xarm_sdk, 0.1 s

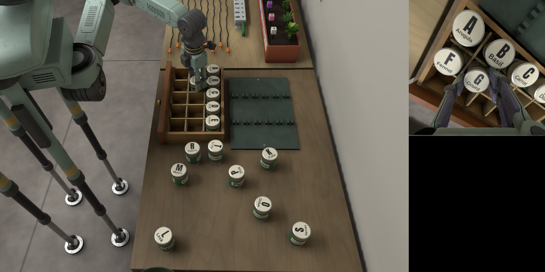R 587 68 76, 0 1 -100, 41 -91 -1, 47. Base. Camera 481 -780 930, 8 57 -82, 98 -19 -3
arm.set_servo_cartesian([587.0, 68.0, 76.3, -179.6, -0.3, 24.1])
arm.set_gripper_position(330)
base.move(0.0, 0.0, 0.0)

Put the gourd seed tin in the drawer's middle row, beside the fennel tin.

arm.set_servo_cartesian([586.9, 67.9, 75.5, -179.6, 0.2, 24.1])
arm.set_gripper_position(402)
base.move(-0.2, 0.0, 0.0)
